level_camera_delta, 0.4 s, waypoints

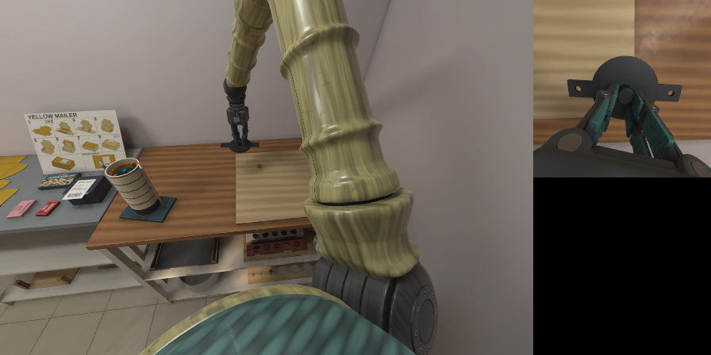R -120 476 770, 0 100 1, -98 0 22, 23. Base. Head -44 43. Camera 677, 0 68 73, 100 0 0

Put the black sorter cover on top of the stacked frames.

R386437428499506500478 B500500500
